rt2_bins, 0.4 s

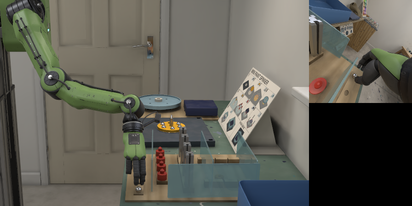R 475 -622 60, 0 0 -100, 0 -100 0, 27, tips 15 25 125, 24 68 125, 6 68 126, -10 40 66. Base. Camera 424 -1821 627, 8 96 -27, 100 -8 1

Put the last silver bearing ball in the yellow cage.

0 127 129 116 128 128 136 182 128 128 128 128 128 128 128 128 128 128 128 128 128 128 128
